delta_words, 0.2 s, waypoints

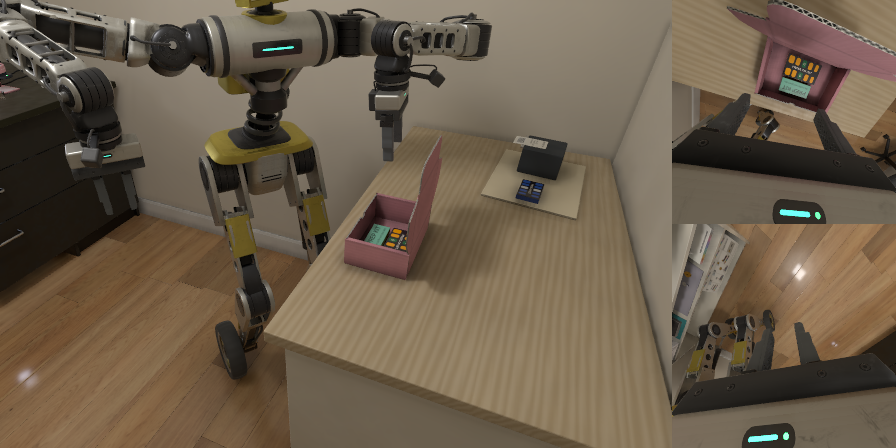R -383 431 688, 0 100 0, -87 0 -49, 30. L 128 377 854, 10 99 -3, -29 0 -96, 90. Base. Camera 600, 1 56 83, 100 -2 0

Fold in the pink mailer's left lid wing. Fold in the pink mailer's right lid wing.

R right 1 away 1 L away 1 B491499557
